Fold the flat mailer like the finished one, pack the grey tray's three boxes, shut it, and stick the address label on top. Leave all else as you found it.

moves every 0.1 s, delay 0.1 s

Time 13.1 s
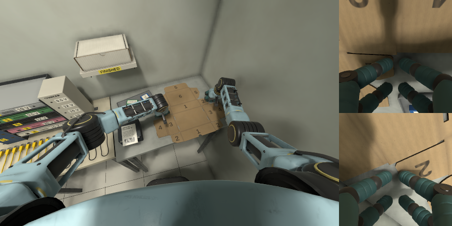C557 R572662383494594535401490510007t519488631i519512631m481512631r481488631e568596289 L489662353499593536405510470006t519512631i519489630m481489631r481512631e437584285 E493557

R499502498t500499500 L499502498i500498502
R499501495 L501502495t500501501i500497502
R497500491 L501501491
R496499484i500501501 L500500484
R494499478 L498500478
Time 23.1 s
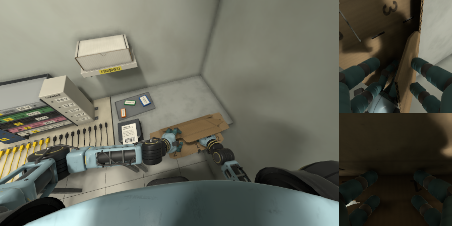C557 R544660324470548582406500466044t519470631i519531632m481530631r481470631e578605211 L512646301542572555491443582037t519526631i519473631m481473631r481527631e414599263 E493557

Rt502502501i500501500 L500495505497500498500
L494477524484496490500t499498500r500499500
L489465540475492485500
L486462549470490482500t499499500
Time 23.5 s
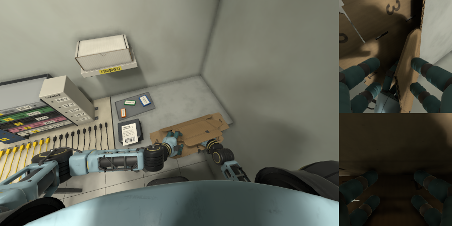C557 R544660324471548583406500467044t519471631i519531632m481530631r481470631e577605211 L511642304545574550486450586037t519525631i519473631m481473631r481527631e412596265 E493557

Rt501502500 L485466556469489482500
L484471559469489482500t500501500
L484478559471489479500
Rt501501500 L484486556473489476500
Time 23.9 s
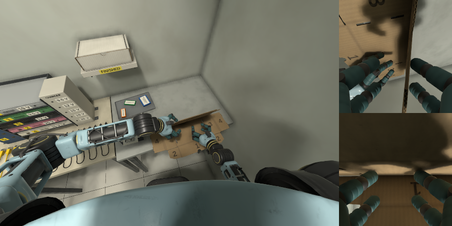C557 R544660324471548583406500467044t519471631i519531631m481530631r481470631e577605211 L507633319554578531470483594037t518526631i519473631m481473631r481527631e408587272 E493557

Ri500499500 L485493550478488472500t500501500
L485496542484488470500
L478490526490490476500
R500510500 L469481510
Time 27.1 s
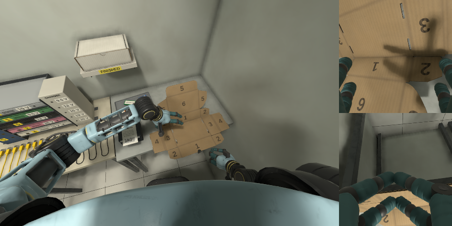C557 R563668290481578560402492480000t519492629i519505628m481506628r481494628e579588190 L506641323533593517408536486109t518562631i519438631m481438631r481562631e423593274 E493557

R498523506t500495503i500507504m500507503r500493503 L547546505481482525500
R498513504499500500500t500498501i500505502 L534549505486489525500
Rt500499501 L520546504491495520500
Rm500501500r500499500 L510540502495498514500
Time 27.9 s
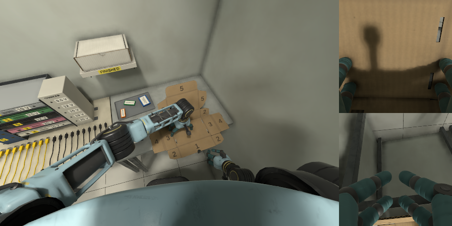C557 R562674292481578559402492480008t519488631i519512631m481512631r481488631e578592194 L519664326500600500406500466110t518563631i519437631m481438631r481563631e461589280 E493557

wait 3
Lr500498501
Lt500498501m500499500
hold
R500500502
R500500504
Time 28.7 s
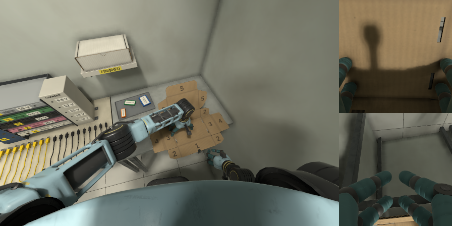C557 R562674292481578560402492480008t519488631i519512631m481512630r481488631e578592194 L519664326500600500406500466110t518564631i519438631m481438631r481564631e462589280 E493557

Lr500497501
Lt500497501
Lm500498500
hold
Lr500497501
hold
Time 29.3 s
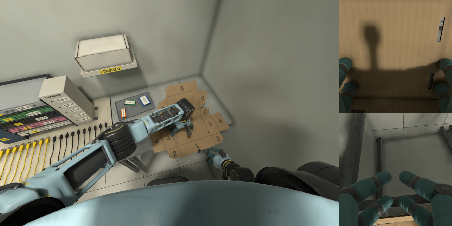C557 R562674292481578560402492480008t519488631i519512631m481512630r481488631e578592195 L519664326500600501406500466110t518563631i519437631m481437631r481563631e462589280 E493557

R500501503 Lt501497502r500497501
R498500507500501500500 L499512500499500500500
R496496511
R496487513499499500500 Le502499500
R496477514497496500500 Lt500496501r500496501
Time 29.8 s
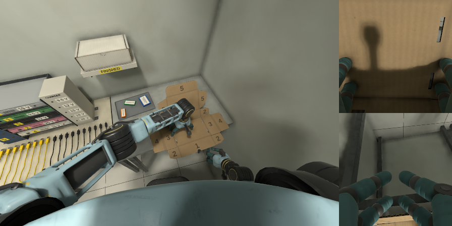C557 R561673294482578560402492481008t519488631i519512631m481512630r481488631e577593195 L519664326500600500406500466110t519563631i519438631m481438631r481563631e462588280 E493557

R497470515496494499500
R497467517495492499500m500501501e515503509
R496467521494491499500e517507515 Lm500499499
R494469525493490499500m500503502r500500501e519512522
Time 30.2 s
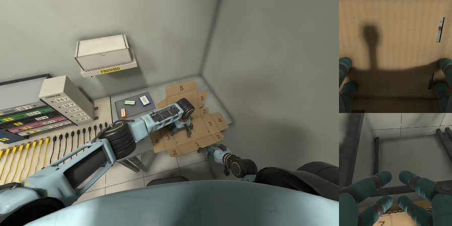C557 R560664298478581554404492474008t519488631i519512631m481510630r481488631e581594197 L519664327500600500406500466110t518563631i519437631m481437631r481562631e462587281 E493557

R493473529493489498500e519517531
R492478532492490498500m500504502 Lr500497502
R490484535490491499500 Li500501500
R490489536489493500500 Lm500499500
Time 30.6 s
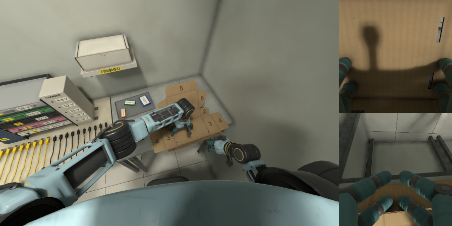C557 R558656307474586544407491464008t519488631i519512631m481512631r481488631e586599207 L519664326500600500406500466110t519563631i519437631m481437631r481563631e462587281 E493557

R489495536487495501500
R490502534487496501500m500501500 Lt501496501i500501501
R492509526486497500500m500499499r500500499 L498512499r500496501
R496514517486498500500
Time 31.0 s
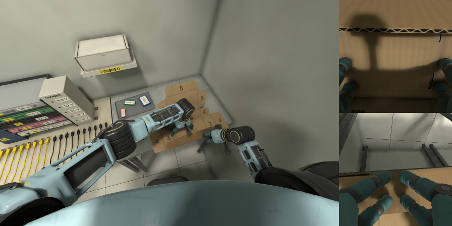C557 R555657315472591531409485462008t519488631i519512631m481513632r481489631e589606223 L519664326500600500406500466110t519563631i519437631m481437631r481563631e462587281 E493557

R498513509r500499500 Lm500499501
R500507501496499500500r500498501e498503505 Lt500496501i500502501
R503498489508501500500r500496502
R506493477516503500500r500494503
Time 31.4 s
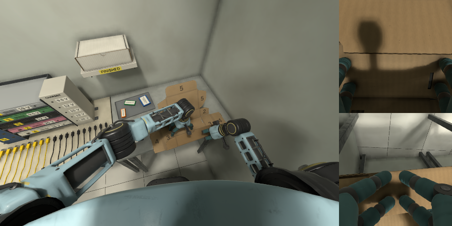C557 R556658314472592529409484462008t519488631i519512631m481512631r481491629e589607227 L519664326500600500406500466109t519562631i519437631m481437631r481563631e462588281 E493557

R511496465520505500500r500494503 Li500502501
R520500461517505502500r500494503 Lm500500499
R538502468510499507500e524457455 Lm500501500
R553503482504492512500r500499500e544459484
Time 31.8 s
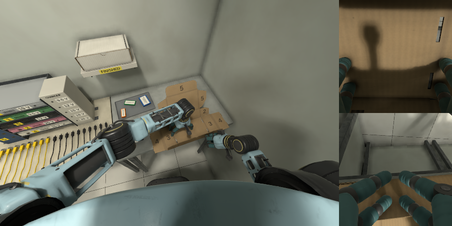C557 R560657305471585544408488463008t519488631i519512631m481512631r481486632e590598208 L519664326500600500406500466109t519562631i519437631m481437631r481562631e462588281 E493557

R562508501503489515500r500502499e550470511 Li500503501
R560512515504489515500e541485525
R543510518
R524505514503497506500
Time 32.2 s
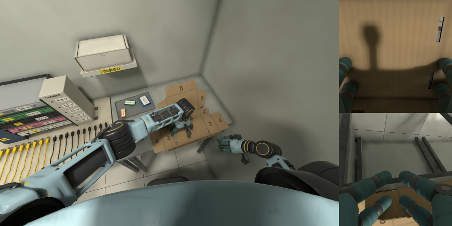C557 R577660306454578542415476452008t519488631i519512631m481512631r481487631e602591211 L519664326500600500406500466109t519563631i519437631m481437631r481563631e461588281 E493557

R509502507 Lt499496502
hold
Lr500495501
hold
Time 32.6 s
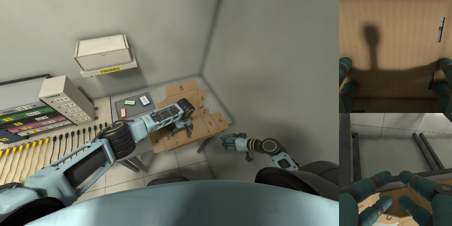C557 R579660307452577543416475451008t519488631i519512631m481512631r481487631e603591213 L519664326500600500406500466109t519563631i519437631m481437631r481563631e462588281 E493557

R499499504500500499500
R498497514500499497500
R498494524500497493500 Lt500495502r500496502
R500493533500494488500
R501493536499490485500
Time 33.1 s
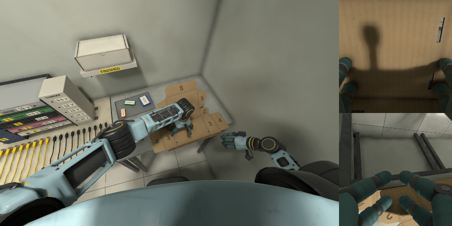C557 R579659312456579542416480449008t519488631i519512631m481512631r481488631e605592217 L519664326500600500406500466109t518563631i519437631m481437631r481563631e462587281 E493557

R498492536494485483500
R494491533488481484500 Lt500495501
R489490529480480485500m500499500
R486490524474482487500
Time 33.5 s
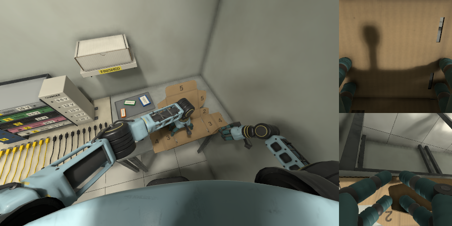C557 R578657321462587531422488438008t519488631i519512631m481513631r481488631e612591234 L519664326500600500406500466109t519563631i519437631m481437631r481563631e462588281 E493557

R485490519468486489500
R484490514465493492500 Li500503501
R482491507466505496500 Lr500495501
R480492502469516500500 Li500503502
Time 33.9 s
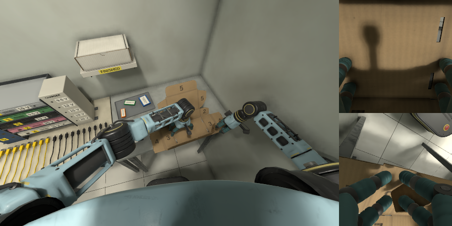C557 R574655325470595497429476434008t519488631i519512631m481511631r481488631e610592257 L519664326500600500406500466109t519563631i519437631m481437631r481563631e461588281 E493557

R477496501474522503500
R475500505479524506500
R473505511485522508500m500502501 Lr500495502
R472508513490519511500 Lm500501500
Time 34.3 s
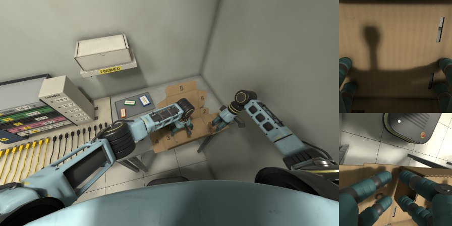C557 R567653325465591478419459459008t519488631i519512631m481511631r481488631e603596265 L519664326500600500406500466109t519563631i519437631m481437631r481563631e461588281 E493557

R471511507495513515500
R472513498498507518500m500501500e484515492 Lt499495502i500503501
R475512489500503519500
R478510483499501517500i500503501
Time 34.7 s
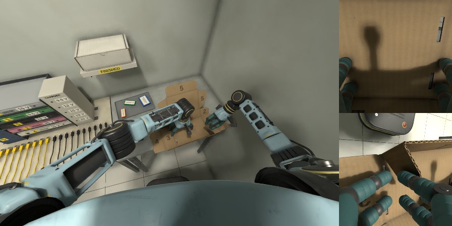C557 R558656327449583478421444473006t519488631i519510630m481512631r481488631e598600264 L519664326500600500406500466109t519563631i519437632m481438631r481563631e462588280 E493557

R481508480498501516500i500503502
R485505480497501513500i500503502 Li500503501
R490503486i500503502 Lr500494502
R499499495499500502500i500501500
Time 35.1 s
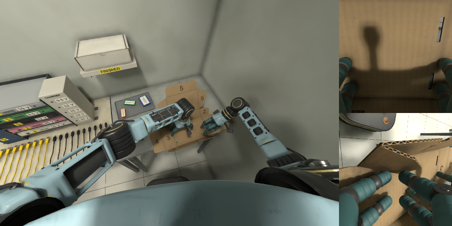C557 R552658321435572477432431475009t519488631i519513632m481513631r481488631e596603260 L519664326500600500406500466109t519563631i519437631m481438631r481563631e462587280 E493557

R515493508504500489500i500499499 Li500503501
R530487521508503478500 Lm500500501
R542485532512510472500
R547487539515518471500
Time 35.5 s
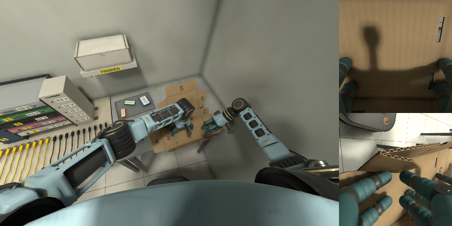C557 R559656325447583483421444474008t519488631i519512631m481513631r481488631e600600260 L519664326500600500406500466109t519563631i519437631m481437631r481563631e462588280 E493557

R548490543517525472500
R544493547518529476500
R534495553519530483500
R522498558520529490500
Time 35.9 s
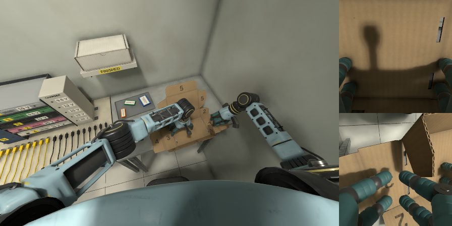C557 R572654337467594507406468487008t519488631i519512631m481513631r481488631e604597259 L519664326500600500406500466109t518563631i519437631m481437631r481563631e462588281 E493557

R507501561520526499500 Lm500501500
R497503562520524504500
R490504562520522508500
R487506560518519509500 Li500504501
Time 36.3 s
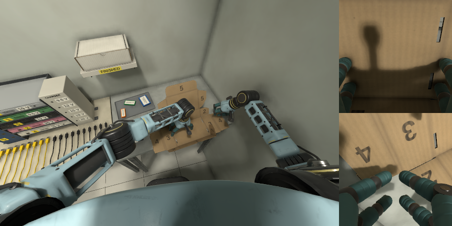C557 R575653355475591533405471507008t519488631i519512631m481513631r481488631e599600263 L519664326500600500406500466109t518563631i519437631m481437631r481563631e462588280 E493557

R485510551514513508500
R482513536509505508500 Lt500495502m500501501
R476511515507499511500e482509504
R474507495506495514500e490510488
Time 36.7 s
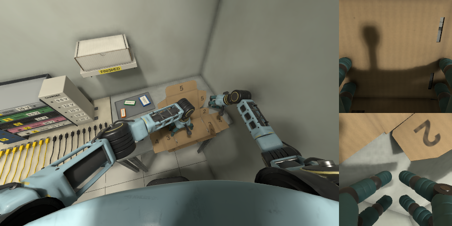C557 R570656370472583548409461514008t519488631i519512631m481513631r481488631e591603268 L519664326500600500406500466109t518563631i519437631m481437631r481563631e462588280 E493557

R481502478505495513500
R494498470502497509500
R509497469496502502500 Lt500494501
R516496470490505497500
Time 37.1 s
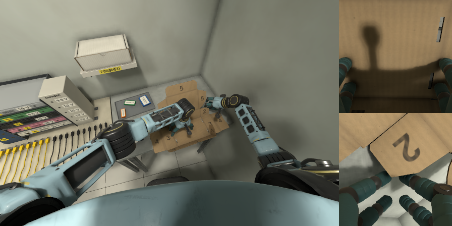C557 R565656364461577551414450509008t519488631i519512631m481513631r481488631e592605260 L519664326500600500406500466109t519563631i519438631m481437631r481563631e462587280 E493557

R512494470482504495500 Li500503502
R504492471478498495500
R492491475478486496500i500497500
R485491480482473497500
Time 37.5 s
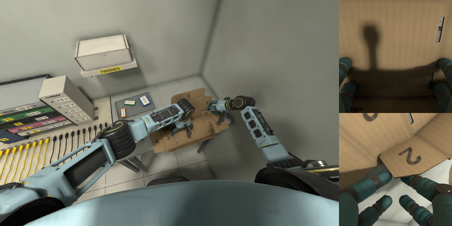C557 R568654354465587535412457518008t519488631i519512631m481513631r481488631e597602260 L519664326500600500406500466109t519562631i519437631m481437631r481562631e462588281 E493557

R481491484489463498500
R478491485495458500500 Lt500495502i500504501m500502500
R476491483499458502500 L498513498
R474495480501461503500m500511502
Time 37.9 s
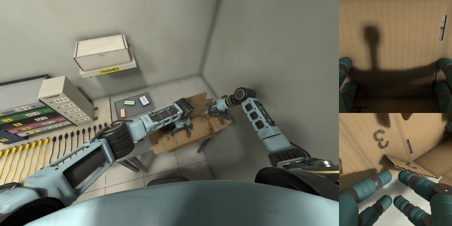C557 R562652348456589511410457488007t519488631i519511631m481505630r481488631e597599266 L518664326501600500406501466109t519563631i519439631m481439631r481564631e459588280 E493557

R479505478499469505500i500501500m500512502
R482515477494478508500m500509501 Li500503501m500501500
R480520478487487510500m500507501 Lm500501501r500494502
R477519482482494511500i500502500 Li500504502
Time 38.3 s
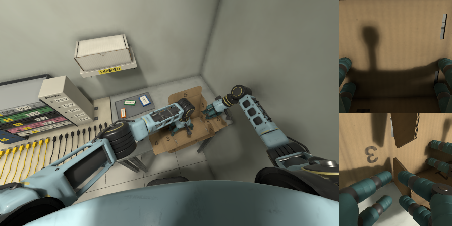C557 R557653342450587497419452466007t519488631i519511631m481514631r481488631e596599270 L519664326500600499406500466109t519562631i519437631m481437630r481562631e462587280 E493557

R473516489482498512500m500504501
R472512497485501512500m500503501 Lt499496502m500502501
R472508504490503513500m500501501
R475505507493504512500m500500501
